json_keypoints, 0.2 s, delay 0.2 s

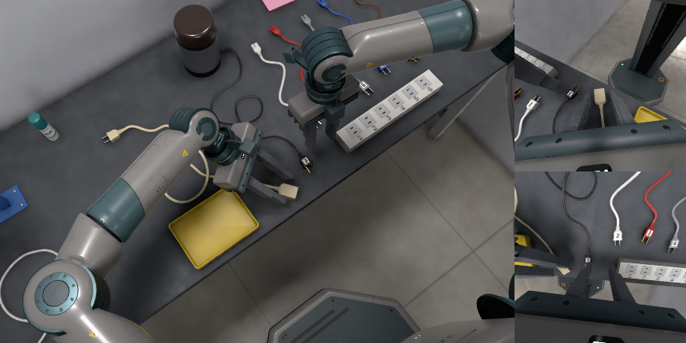R 530 -185 74, -15 1 -99, -5 -100 0, 41. L 500 -64 36, -52 -40 -75, -62 79 0, 46. Camera 292 141 944, 28 -19 -94, -58 -82 -1
{"right": {"points": [548.6, -186.5, 192.8, 532.1, -154.9, 74.2, 528.9, -215.9, 74.1]}, "left": {"points": [561.9, -15.6, 127.0, 479.6, -38.3, 36.4, 520.0, -90.0, 36.5]}}

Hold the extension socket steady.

{"right": {"points": [549.0, -186.6, 192.6, 532.4, -154.9, 74.1, 529.2, -215.9, 74.0]}, "left": {"points": [559.9, -16.5, 110.6, 477.7, -39.1, 20.1, 518.1, -90.9, 20.1]}}
